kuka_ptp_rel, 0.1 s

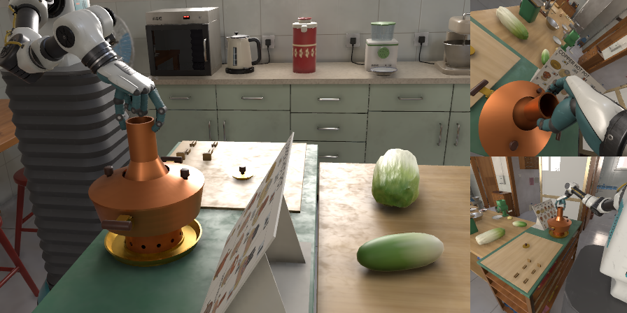R joints 35 56 68 58 -76 -19, 497 -624 287, 0 -1 -100, 100 1 0, 56, tips 15 10 124, 24 81 126, 6 81 126, -10 42 58, -22 41 53. Torso joints 444. Base. Camera 877 -1515 567, -18 92 -36, 98 18 -4

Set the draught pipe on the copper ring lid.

PTP_REL {A1 0.02, A2 0.18, A3 0.23, A4 0.11, A5 -0.20, A6 0.17}
GRIP(65.0)
SET_thumb({thumb_x 0.0, thumb_y -4.1, thumb_z -0.2})
SET_index({index_x -0.2, index_y 5.0, index_z 0.0})
SET_middle({middle_x 0.0, middle_y 4.4, middle_z 0.1})
SET_ring({ring_x 0.2, ring_y 0.0, ring_z 0.9})
